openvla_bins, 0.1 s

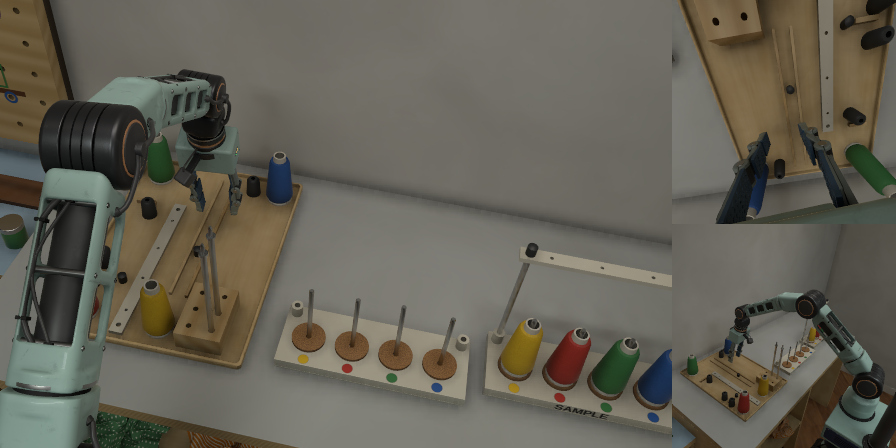R -222 -41 1314, -4 57 82, -99 -11 2, 51. Base. Camera 1028, 6 -69 -72

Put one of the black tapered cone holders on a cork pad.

110 123 131 124 131 132 88 128 128 128
